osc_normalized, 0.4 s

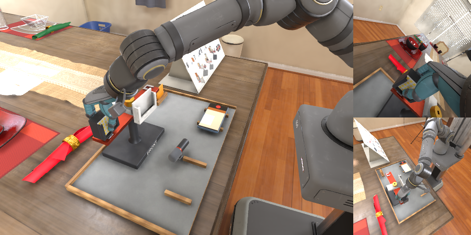R 636 223 180, 5 0 -100, 100 -8 5, 18, tips 12 21 104, 17 52 106, 3 53 105. Base. Camera 367 526 515, 23 -73 -64, -95 -31 2

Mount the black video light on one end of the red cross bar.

[0.097, -0.016, 0.000, 0.000, 0.000, 0.000, 0.92, 0.000, 0.000, 0.000, 0.000, 0.000, 0.000, 0.000, 0.000, 0.000, 0.000, 0.000, 0.000]
